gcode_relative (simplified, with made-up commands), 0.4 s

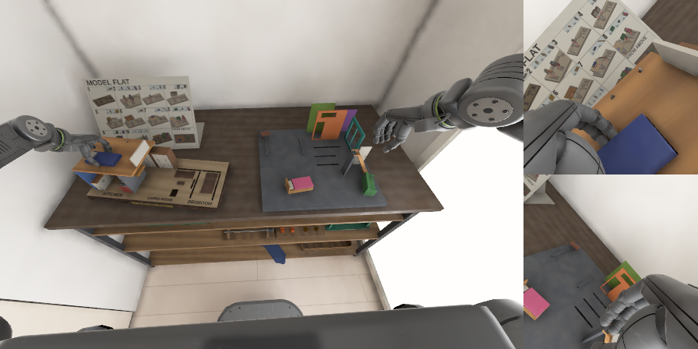R 444 -305 330, 0 0 -100, 98 18 0, 17, tips 13 25 105, 18 54 105, 4 54 105, -11 54 102, -23 56 92. L 604 510 162, -2 1 -100, -99 17 2, 45, tips 13 -10 105, 20 -68 105, 5 -68 105, -8 -36 47, -18 -35 43. Base. Camera 129 -4 640, 61 -3 -79, -6 -100 0

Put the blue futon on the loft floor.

T1 G91 G1 X0.0 Y0.0 Z0.0 A0.0 B0.0 C0.0 S16.8
T2 G91 G1 X-0.4 Y-0.3 Z-0.6 A0.2 B-0.4 C0.1 S30.2
